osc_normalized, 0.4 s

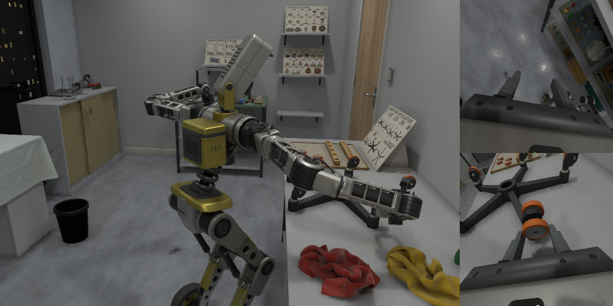R 258 -608 82, 60 61 -52, 71 -71 0, 49. L 316 468 182, 37 0 -93, 0 -100 0, 62. Base. Camera -799 -1153 634, 57 76 -31, 80 -60 0

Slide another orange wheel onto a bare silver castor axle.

[0.038, 0.043, -0.001, 0.000, 0.000, 0.000, 0.29, 0.000, 0.000, 0.000, 0.000, 0.000, 0.000, -0.12, 0.000, 0.000, 0.000]
